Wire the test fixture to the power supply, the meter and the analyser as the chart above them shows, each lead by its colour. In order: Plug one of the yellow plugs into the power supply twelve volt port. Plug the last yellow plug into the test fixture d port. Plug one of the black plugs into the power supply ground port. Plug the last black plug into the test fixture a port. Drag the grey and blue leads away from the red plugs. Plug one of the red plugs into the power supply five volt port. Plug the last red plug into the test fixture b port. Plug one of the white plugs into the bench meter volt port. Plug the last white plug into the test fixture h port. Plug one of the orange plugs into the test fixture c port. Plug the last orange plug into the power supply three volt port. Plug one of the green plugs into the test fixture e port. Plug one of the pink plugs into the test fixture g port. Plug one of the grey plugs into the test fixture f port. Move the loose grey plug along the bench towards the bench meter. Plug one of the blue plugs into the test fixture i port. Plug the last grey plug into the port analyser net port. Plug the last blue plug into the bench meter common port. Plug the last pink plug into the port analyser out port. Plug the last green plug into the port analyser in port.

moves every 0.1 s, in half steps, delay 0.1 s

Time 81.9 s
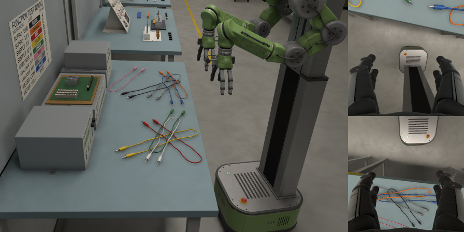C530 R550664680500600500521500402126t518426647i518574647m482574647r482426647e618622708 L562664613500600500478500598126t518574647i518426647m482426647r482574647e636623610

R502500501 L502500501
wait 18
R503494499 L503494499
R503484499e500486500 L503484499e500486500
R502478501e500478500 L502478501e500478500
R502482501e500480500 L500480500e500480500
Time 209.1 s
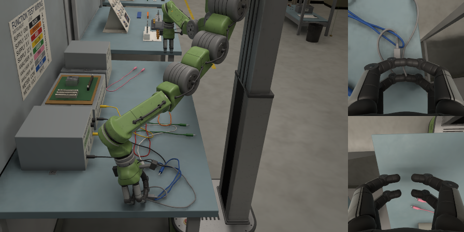C530 R499674747500600500506500400020t518482631i518518630m482518630r482482630e537619680 L484695456529596497489501401000t518508629i518495629m482494629r482506628e513617516

Li500489502m500488502
Lt500503500m500495501r500505501
hold
Lr500499500
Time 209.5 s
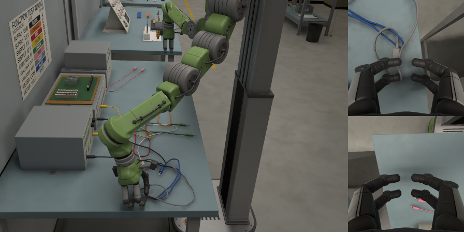C530 R499674747500600500506500400020t518482631i518518630m482518630r482482630e537619680 L484695456529596497489501401019t518518630i518483630m482481631r482519631e513617516

Lm500501500
hold
hold
L502490501
L502470501
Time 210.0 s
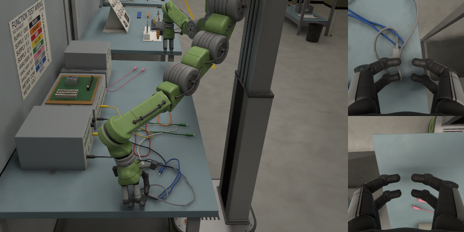C530 R499674747500600500506500400020t518482631i518518630m482518630r482482630e537619680 L484695456529596497489501401020t518518630i518483630m482482631r482518631e513617516

L502448501
L503434502
L512430507500508500500
L530438520500528500500
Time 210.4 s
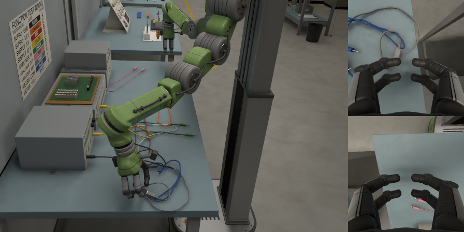C530 R499674747500600500506500400020t518482631i518518630m482518630r482482630e537619680 L485683456529596496486500401020t518518630i518482630m482482631r482518631e515616519

L553454533501546498500
L572476543501562498500
L580494550501570498500
L582502554501574498500
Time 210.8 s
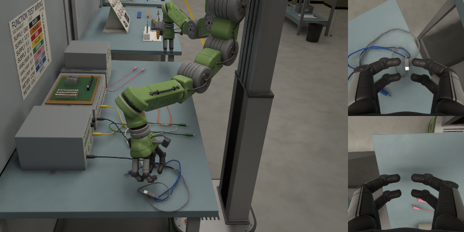C530 R499674747500600500506500400020t518482631i518518630m482518630r482482630e537619680 L497677464524596485448500414020t518518630i518482630m482482631r482518631e529622534

L579502552501574498500
L579502552501574498500
L571502550501570498500
L560502541501558498500
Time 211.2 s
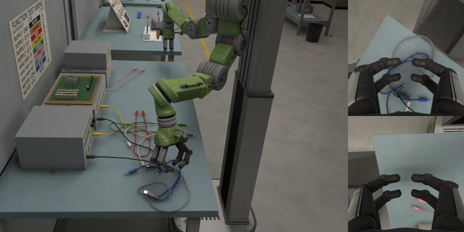C530 R499674747500600500506500400020t518482631i518518630m482518630r482482630e537619680 L512677475514596474412500452020t518518630i518482630m482482631r482518631e546627554

L541502528501540498500
L520502514
hold
L499500497500500500500
